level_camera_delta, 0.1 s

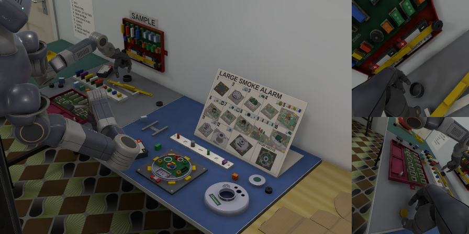R -339 1036 1576, -1 100 3, -27 -3 96, 18, tips 15 23 124, 15 70 126, 6 43 75, -10 40 66, -22 39 60. L -266 1021 2051, 2 100 1, -69 2 -72, 36, tips 15 -12 124, 14 -82 125, 6 -43 74, -10 -40 66, -21 -39 60. Base. Camera 1070, 0 53 85, 100 1 0

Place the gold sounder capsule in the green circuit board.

R500513500500500500500t500500500i500500500m500500499r499500500l501500499 L500500500500500500501t500499500i500500500m500500500r500500500l500500499 B500500500
